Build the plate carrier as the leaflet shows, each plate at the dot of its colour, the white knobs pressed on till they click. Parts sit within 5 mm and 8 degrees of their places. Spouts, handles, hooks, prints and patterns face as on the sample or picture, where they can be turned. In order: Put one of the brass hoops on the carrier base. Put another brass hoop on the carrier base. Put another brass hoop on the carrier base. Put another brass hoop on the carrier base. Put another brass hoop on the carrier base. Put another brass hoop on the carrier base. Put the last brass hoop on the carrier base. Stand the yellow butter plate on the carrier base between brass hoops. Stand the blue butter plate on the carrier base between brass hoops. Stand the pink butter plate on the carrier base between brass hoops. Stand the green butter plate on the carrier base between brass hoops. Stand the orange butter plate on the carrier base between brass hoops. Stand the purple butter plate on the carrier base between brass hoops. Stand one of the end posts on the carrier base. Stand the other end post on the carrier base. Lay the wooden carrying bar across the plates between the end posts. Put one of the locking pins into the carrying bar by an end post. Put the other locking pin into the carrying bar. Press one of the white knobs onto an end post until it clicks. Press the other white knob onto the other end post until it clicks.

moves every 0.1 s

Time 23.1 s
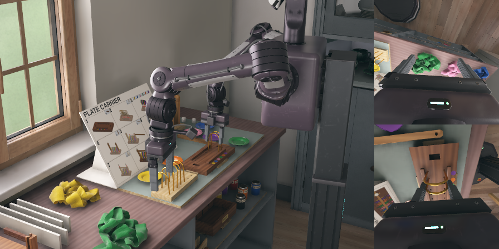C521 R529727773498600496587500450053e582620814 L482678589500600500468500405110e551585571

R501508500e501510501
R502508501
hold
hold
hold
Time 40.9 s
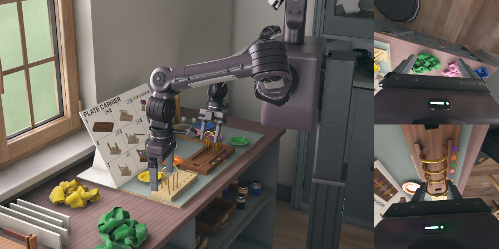C521 R523722763484595472586500450053e592623816 L482678589500600500468500405110e551585571

hold
hold
R501500500
hold
hold
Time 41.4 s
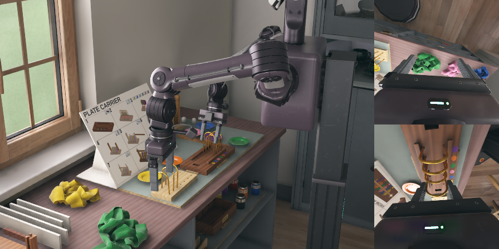C521 R523722763483595472586500449053e592623816 L482678589500600500468500405110e551585571

R501499500
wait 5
R501501500
R501502500501500499500
R502502501
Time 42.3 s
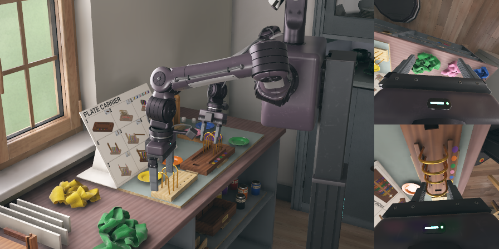C521 R523723763484595473586500449053e591623816 L482678589500600500468500405110e551585571

R501502501
R501502500
R501501498
R501503499
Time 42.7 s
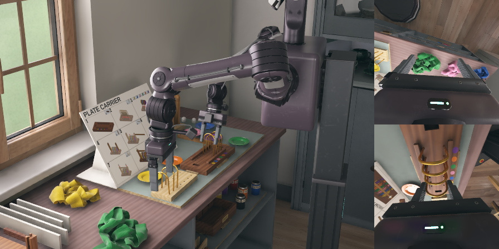C521 R523724763484595473586500449053e591624816 L482678589500600500468500405110e551585571

R501506500e494499499
R501509500
R501511501
R501512501
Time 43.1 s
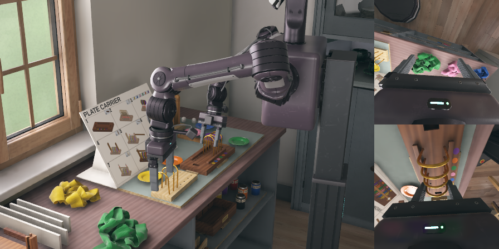C521 R523726763484595473586500450053e589624816 L482678589500600500468500405110e551585571

R502511501
hold
hold
hold
R502505501
